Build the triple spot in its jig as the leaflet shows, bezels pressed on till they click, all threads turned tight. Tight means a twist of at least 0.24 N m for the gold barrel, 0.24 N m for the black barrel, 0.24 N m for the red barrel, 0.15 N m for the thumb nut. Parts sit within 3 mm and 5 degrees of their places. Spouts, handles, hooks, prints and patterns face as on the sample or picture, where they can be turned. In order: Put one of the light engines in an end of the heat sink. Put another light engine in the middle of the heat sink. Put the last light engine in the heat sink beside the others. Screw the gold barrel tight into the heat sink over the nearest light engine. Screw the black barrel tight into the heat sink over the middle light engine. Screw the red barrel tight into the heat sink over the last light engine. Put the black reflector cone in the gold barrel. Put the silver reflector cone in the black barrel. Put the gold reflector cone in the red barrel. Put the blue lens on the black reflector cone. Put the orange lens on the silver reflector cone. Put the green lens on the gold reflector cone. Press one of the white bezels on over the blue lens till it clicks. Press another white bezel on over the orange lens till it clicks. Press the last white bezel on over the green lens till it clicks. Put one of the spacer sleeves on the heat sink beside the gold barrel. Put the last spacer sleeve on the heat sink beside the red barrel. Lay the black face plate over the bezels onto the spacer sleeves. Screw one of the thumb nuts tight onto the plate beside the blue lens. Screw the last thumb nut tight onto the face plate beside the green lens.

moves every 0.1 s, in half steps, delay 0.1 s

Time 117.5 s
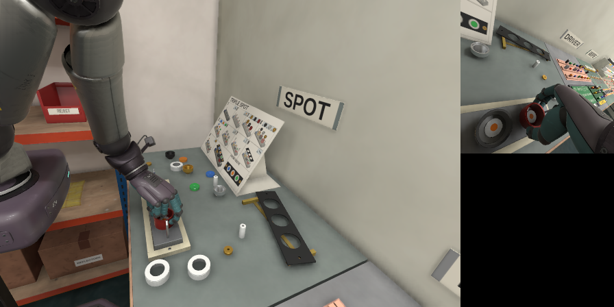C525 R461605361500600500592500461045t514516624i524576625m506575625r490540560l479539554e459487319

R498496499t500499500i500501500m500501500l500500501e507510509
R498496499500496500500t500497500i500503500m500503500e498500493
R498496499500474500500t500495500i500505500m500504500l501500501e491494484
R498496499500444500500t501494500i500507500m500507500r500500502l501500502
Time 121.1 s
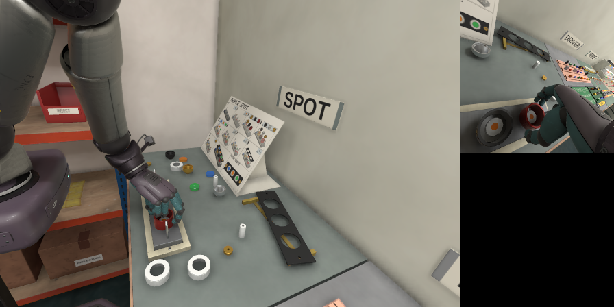C525 R461604362500600500598500478059t515510624i523584625m507584625r490540563l478539557e456484314

R499500497500420500500r500500502l501500502
R499498497502402501500r500500502
R498498499502396501500e430474409
R498498499503394499500
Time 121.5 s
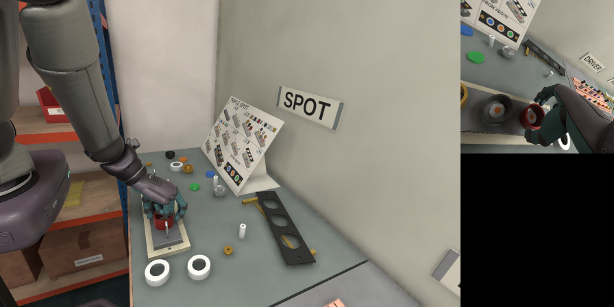C525 R462604362500600500597500524059t515510624i523584625m507584625r490540566l479539560e447480301

R498498499501398498500t500506500i500495500m500495500
R498502495501428498500
R498504495500462500500t500505500i500495500m500495500
Rt499499500i500495500m500495500
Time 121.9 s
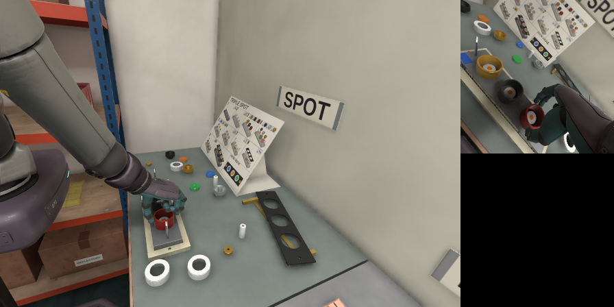C525 R461604361501600500572500570051t516514624i523579625m507579625r490540566l479539560e440479291

Ri500495500m500498500
Rt500506500i500498500m499498500
Rt501518498i500493499m499493498r500501498l500500498
Rt502528494i499488498m499488496r500500497
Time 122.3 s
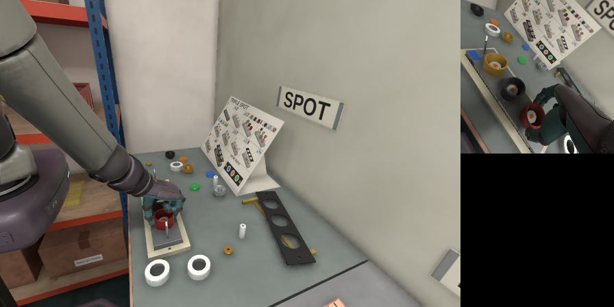C525 R461605361500600500570500571048t515514624i524577625m506577625r490540566l479539560e440480291

R498500499500504500500t502528493i499486497m500487496r500500497l501500497
R500500500500524500500t502529493i498484497m500485496r500500497
R499500502500550500500r500500497l501500497e526502532
R500498500500568500500r500500497
